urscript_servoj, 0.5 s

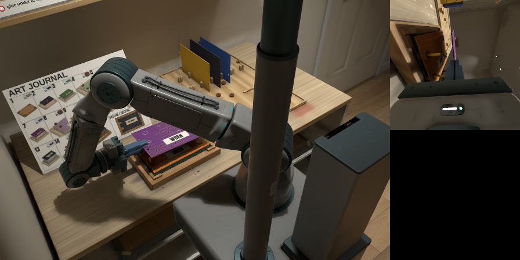R joints -43 62 7 93 -47 108 -104, 422 173 111, 0 -100 -7, 0 -7 100, 1. Torso joints 554. Base. Camera -352 448 863, 64 -39 -66, -56 -83 -5
servoj([-0.7419, 1.0893, 0.1221, 1.6216, -0.8279, 1.8806, -1.8117])
rq_move(252)
set_torso([0.554])
set_base([0.000, 0.000, 0.0000])

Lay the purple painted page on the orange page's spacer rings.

servoj([-0.7849, 1.1123, 0.0615, 1.6107, -0.8007, 1.8450, -1.8252])
rq_move(255)
set_base([0.000, 0.000, 0.0001])
